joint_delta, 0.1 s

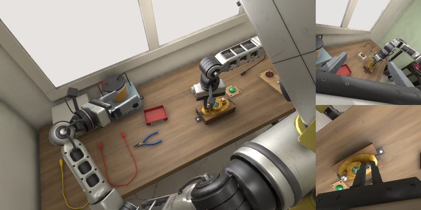R joints 84 23 -94 102 -97 85 -79, 402 -39 71, 0 0 -100, 36 93 0, 15. L joints 28 43 11 98 -67 87 -27, 457 262 288, 30 -93 -21, -87 -36 34, 110. Torso joints 386. Base. Camera 4 308 737, 61 -20 -77, -49 -86 -16

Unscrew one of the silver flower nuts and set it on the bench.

R510500494498510496202485 L499500500501500500500500 B500500500
